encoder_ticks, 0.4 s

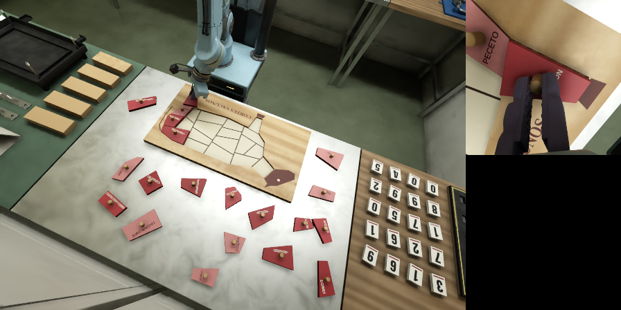R joints -8 18 12 136 -62 35 -71, 421 54 49, 22 -28 -93, -78 -62 0, 10. Torso joints 414. Base. Camera 960 373 697, -48 -10 -87, -38 92 10
1953,2250,2185,3598,1347,2442,1245,10,414,0,0,2048

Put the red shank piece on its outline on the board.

1943,2260,2175,3606,1324,2427,1279,0,414,0,0,2048
